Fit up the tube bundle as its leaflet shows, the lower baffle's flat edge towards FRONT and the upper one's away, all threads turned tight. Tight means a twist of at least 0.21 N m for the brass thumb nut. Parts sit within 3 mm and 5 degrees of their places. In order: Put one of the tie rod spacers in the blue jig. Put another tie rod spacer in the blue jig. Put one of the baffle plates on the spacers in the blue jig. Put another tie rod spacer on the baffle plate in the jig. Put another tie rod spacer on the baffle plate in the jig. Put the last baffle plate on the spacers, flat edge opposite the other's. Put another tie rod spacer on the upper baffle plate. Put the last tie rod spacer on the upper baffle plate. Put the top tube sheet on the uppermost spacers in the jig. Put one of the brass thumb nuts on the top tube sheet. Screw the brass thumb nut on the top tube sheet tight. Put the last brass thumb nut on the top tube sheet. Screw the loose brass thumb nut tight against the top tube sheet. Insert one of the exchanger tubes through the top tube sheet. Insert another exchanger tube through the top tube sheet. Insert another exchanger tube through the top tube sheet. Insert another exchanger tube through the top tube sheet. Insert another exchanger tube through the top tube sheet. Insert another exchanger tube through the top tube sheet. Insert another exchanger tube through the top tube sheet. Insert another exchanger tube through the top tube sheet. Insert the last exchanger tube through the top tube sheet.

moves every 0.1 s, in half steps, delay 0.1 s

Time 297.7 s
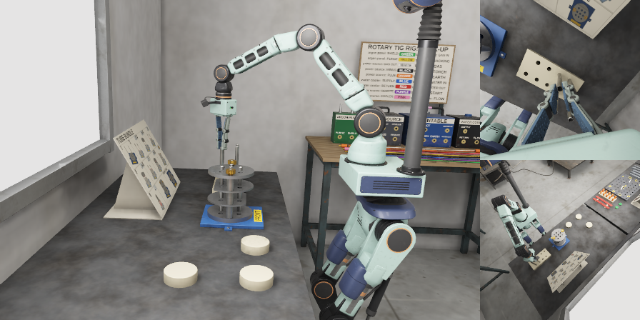C513 R483583659500600500430500572013e561479632

hold
R500496500
R500476500
R500452500
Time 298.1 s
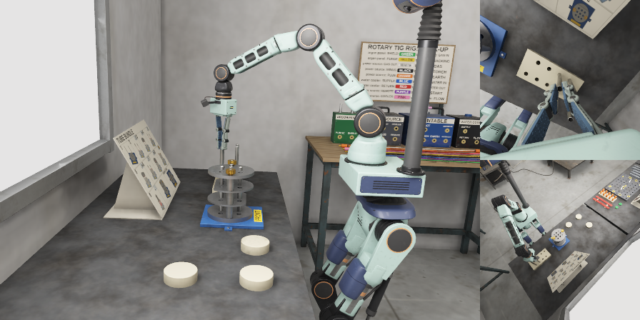C513 R483581659500600500430500572013e561478632

R500426498
R501412492
R502414468
R503430437
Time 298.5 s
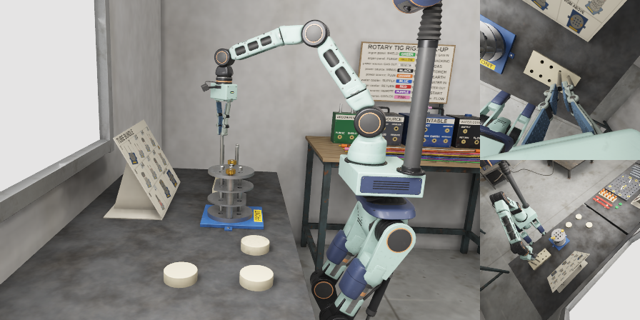C513 R483564657499600500430500572013e566474630

R505446415
R504456407
R506460405
R505460403
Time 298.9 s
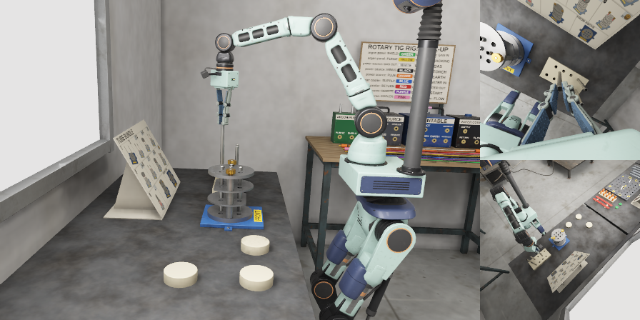C513 R484553637499600500430499572013e571470622

R506460405
R504460405
R505460403
R505460403
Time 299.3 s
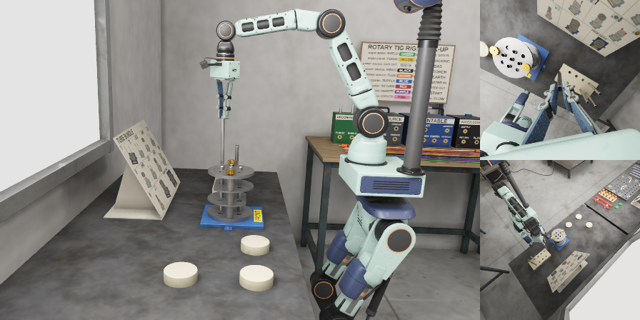C513 R485545616499600501430499572013e574468616

R503458403
R504460405
R506460405
R506464407
